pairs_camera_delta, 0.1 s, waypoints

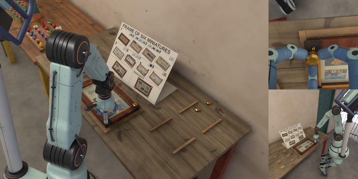R -133 134 1318, -2 72 69, -6 -69 72, 20, tips 0 -19 132, 15 8 132, -16 8 132. Base. Camera 1075, 1 -72 -69

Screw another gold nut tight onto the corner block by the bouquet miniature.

position x=+0 y=-1 z=-1 rotation rx=+0.3 ry=-17.0 rz=-16.2 grip=-14 thumb thumb_x=+0 thumb_y=+3 thumb_z=-2 index index_x=-5 index_y=-2 index_z=-3 middle middle_x=+6 middle_y=-3 middle_z=-4 | base forward=+0 left=+0 turn_left=+0.0
